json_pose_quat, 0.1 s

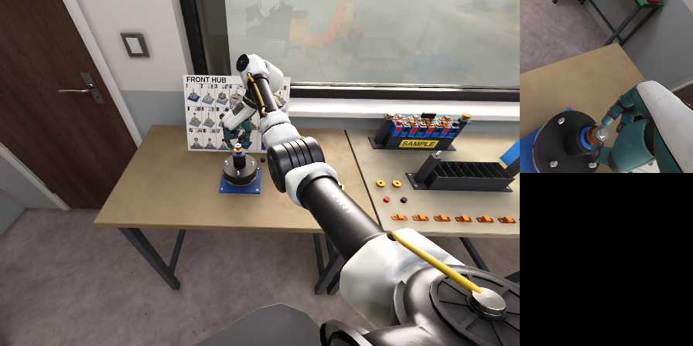R 615 -240 175, 0 0 -100, 9 100 0, 14, tips 15 26 124, 15 68 125, 6 43 74, -10 40 66, -21 39 59. Base. Head -27 46. Camera 71 -40 653, 61 -31 -73, -45 -89 0
{"arm": {"position": [0.615, -0.240, 0.175], "rotation": [0.001, -0.043, -0.999, -0.001], "gripper": 0.014, "thumb": [0.015, 0.026, 0.124], "index": [0.015, 0.068, 0.125], "middle": [0.006, 0.043, 0.074], "ring": [-0.010, 0.040, 0.066], "little": [-0.021, 0.039, 0.059]}, "base": [0.000, 0.000, 0.000], "head": [-0.472, 0.804]}

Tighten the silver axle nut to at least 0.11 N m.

{"arm": {"rotation": [0.001, -0.039, -0.999, 0.000], "gripper": 0.008, "thumb": [0.015, 0.030, 0.124], "index": [0.015, 0.063, 0.125], "ring": [-0.010, 0.040, 0.065], "little": [-0.021, 0.039, 0.060]}}
